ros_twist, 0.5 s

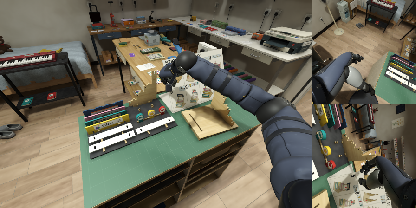R 651 -292 199, 29 -43 -85, 83 55 1, 16, tips 15 31 124, 24 62 125, 6 62 125, -10 41 66, -21 39 60. L 376 333 361, 24 -58 -78, -59 -72 36, 96, tips 15 12 123, 21 -106 124, 4 -106 125, -13 -107 122, -28 -104 102. Base. Head -20 41. Camera 129 -29 574, 71 -25 -66, -34 -94 0

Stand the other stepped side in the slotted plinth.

right_twist: {linear: {x: 0.158, y: 0.172, z: 0.020}, angular: {x: -0.04, y: -0.01, z: -0.68}}
right_gripper: {position: 0.015}
right_thumb: {thumb_x: 0.000, thumb_y: 0.000, thumb_z: 0.000}
right_index: {index_x: 0.000, index_y: 0.000, index_z: 0.000}
right_middle: {middle_x: 0.000, middle_y: 0.000, middle_z: 0.000}
right_ring: {ring_x: 0.000, ring_y: 0.000, ring_z: 0.000}
right_little: {little_x: 0.000, little_y: 0.000, little_z: 0.000}
left_twist: {linear: {x: 0.000, y: 0.000, z: 0.000}, angular: {x: 0.00, y: 0.00, z: 0.00}}
left_gripper: {position: 0.096}
left_thumb: {thumb_x: 0.000, thumb_y: 0.000, thumb_z: 0.000}
left_index: {index_x: 0.000, index_y: 0.000, index_z: 0.000}
left_middle: {middle_x: 0.000, middle_y: 0.000, middle_z: 0.000}
left_ring: {ring_x: 0.000, ring_y: 0.000, ring_z: 0.000}
left_little: {little_x: 0.000, little_y: 0.000, little_z: 0.000}
cmd_vel: {linear: {x: 0.000, y: 0.000}, angular: {z: 0.000}}
head: {pan: 0.00, tilt: 0.00}
